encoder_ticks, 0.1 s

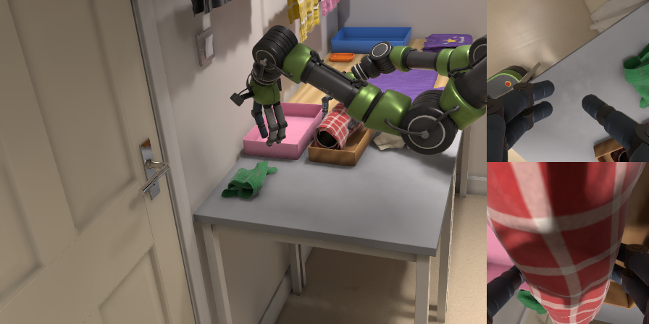R joints 20 29 55 54 -48 140, 725 -311 75, 23 43 -87, -96 -3 -27, 67, tips 0 -42 145, 12 44 147, -12 42 147. L joints 0 36 82 21 -85 150, 713 177 257, -1 0 -100, 82 -57 -1, 27, tips 0 23 145, 12 -22 147, -12 -22 147. Torso joints 689. Base. Camera 129 1275 849, 46 -76 -47, -88 -46 -11
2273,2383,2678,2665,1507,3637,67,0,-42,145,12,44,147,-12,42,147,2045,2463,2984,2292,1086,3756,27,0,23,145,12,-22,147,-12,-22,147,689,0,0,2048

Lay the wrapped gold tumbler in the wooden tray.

2275,2375,2678,2646,1498,3652,52,0,-17,140,12,22,143,-12,20,144,2045,2462,2985,2292,1086,3756,28,0,24,145,12,-22,146,-12,-22,147,689,0,0,2048
